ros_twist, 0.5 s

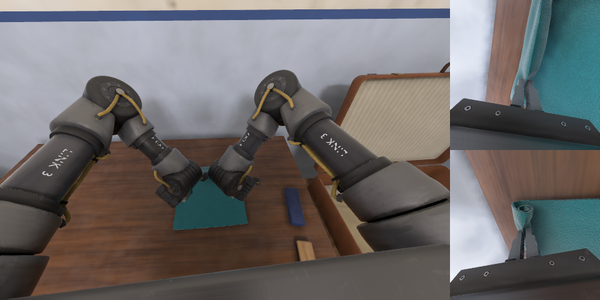R 491 -58 169, 71 9 -70, -71 0 -71, 6. L 491 107 167, 71 -9 -70, -71 0 -71, 6. Base. Head -6 49. Camera 128 -8 730, 66 -7 -75, -10 -100 0

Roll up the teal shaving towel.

right_twist: {linear: {x: -0.013, y: 0.000, z: -0.025}, angular: {x: 0.01, y: 0.03, z: 0.00}}
right_gripper: {position: 0.004}
left_twist: {linear: {x: -0.013, y: 0.000, z: -0.025}, angular: {x: 0.01, y: 0.03, z: 0.01}}
left_gripper: {position: 0.004}
cmd_vel: {linear: {x: 0.000, y: 0.000}, angular: {z: 0.000}}
head: {pan: 0.00, tilt: 0.00}
